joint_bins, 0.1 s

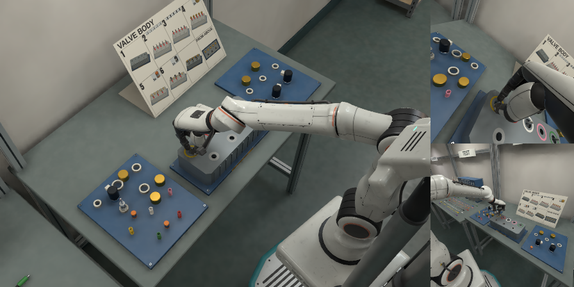R joints -26 -6 118 -29 36 19, 553 225 95, 4 0 -100, 98 20 4, 0, tips 21 51 177, 23 80 178, 9 64 89, -15 61 80, -31 60 72. Torso joints 387. Base. Camera -111 679 1224, 45 -38 -81, -64 -77 0

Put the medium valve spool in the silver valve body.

128 128 128 128 128 128 21 128 127 128 128 129 128 128 128 130 128 127 131 128 127 129 128 128 128 128
